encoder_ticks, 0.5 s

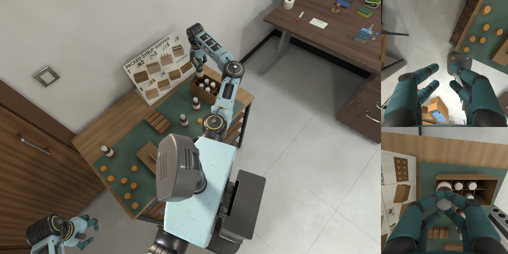R joints 90 94 -82 63 -94 97 -13, 323 -693 227, 0 0 -100, -95 31 0, 0, tips 19 -6 130, 19 5 131, -19 6 131, -19 -6 132. L joints -13 126 28 118 -54 83 -51, 386 274 330, 0 0 -100, 0 -100 0, 20, tips 19 18 131, 19 -18 131, -19 -18 131, -19 18 131. Torso joints 780. Base. Camera -62 119 1148, 27 -39 -88, -92 -36 -12
3069,3118,1118,2766,983,3153,1897,0,19,-6,130,19,5,131,-19,6,131,-19,-6,132,1898,3485,2367,3392,1437,2991,1469,20,19,18,131,19,-18,131,-19,-18,131,-19,18,131,780,0,0,2048

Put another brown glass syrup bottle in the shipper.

2992,3138,1041,2803,1044,3004,1917,0,19,4,126,19,-13,122,-19,-12,122,-19,13,122,1899,3484,2366,3393,1437,2991,1469,20,19,18,131,19,-19,131,-19,-19,131,-19,19,131,780,0,0,2048
